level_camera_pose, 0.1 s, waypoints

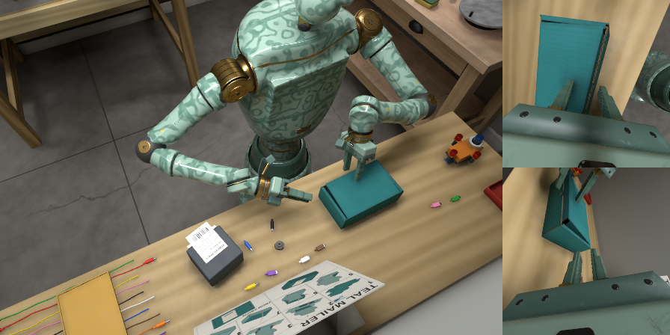R 144 926 485, 96 25 -14, 21 -94 -28, 18. L 298 943 585, -2 93 -37, -42 33 84, 46. Base. Camera 1027, -2 84 54, 100 2 0
R536731371596525486521406472018 L575736396498593463458533584046 B500500500

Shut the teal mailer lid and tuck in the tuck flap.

R536731371596525486521407471018 L574741397498593463458533585045
